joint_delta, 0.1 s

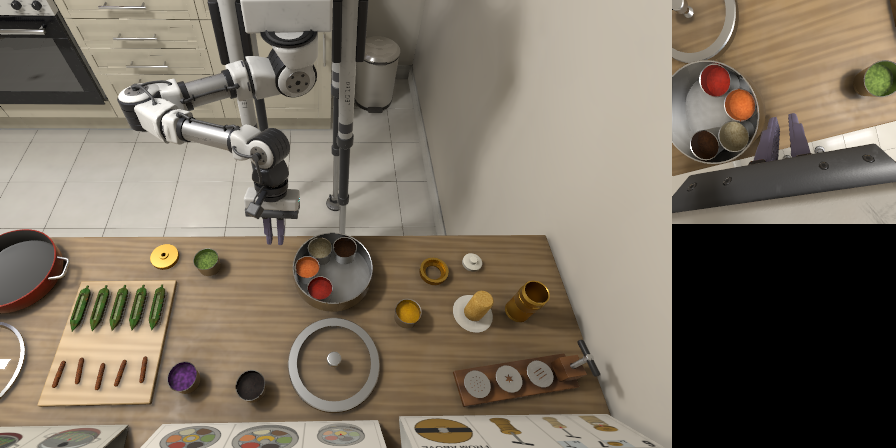R joints 75 89 -79 136 79 -91 -114, 641 -50 97, 33 -3 -94, -11 -99 0, 14. Torso joints 630. Base. Camera 1132 40 883, -55 5 -83, 6 100 2

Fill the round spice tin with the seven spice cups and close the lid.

R560493496478491490499500 T502 B500500500
